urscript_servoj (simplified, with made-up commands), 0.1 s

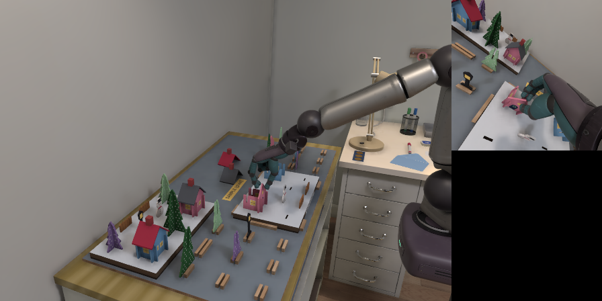R joints -33 13 -22 106 -7 22 19, 556 115 110, 5 2 -100, 100 1 5, 13, tips 14 34 125, 24 62 125, 6 62 125, -10 43 57, -22 42 51. Torso joints 541. Base. Camera 282 1044 631, 36 -85 -39, -92 -39 0
servoj([-0.5772, 0.2294, -0.3770, 1.8556, -0.1277, 0.3872, 0.3355])
rq_move(220)
set_thumb([0.014, 0.034, 0.125])
set_index([0.024, 0.062, 0.125])
set_middle([0.006, 0.062, 0.125])
set_ring([-0.010, 0.043, 0.057])
set_little([-0.022, 0.042, 0.051])
set_torso([0.541])
set_base([0.000, 0.000, 0.0000])

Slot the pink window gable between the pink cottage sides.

servoj([-0.5336, 0.1772, -0.3629, 1.7974, -0.0925, 0.4877, 0.2602])
rq_move(171)
set_thumb([0.014, 0.024, 0.124])
set_index([0.024, 0.070, 0.125])
set_middle([0.006, 0.070, 0.125])
set_ring([-0.010, 0.042, 0.060])
set_little([-0.021, 0.040, 0.057])
set_base([0.000, 0.000, -0.0001])
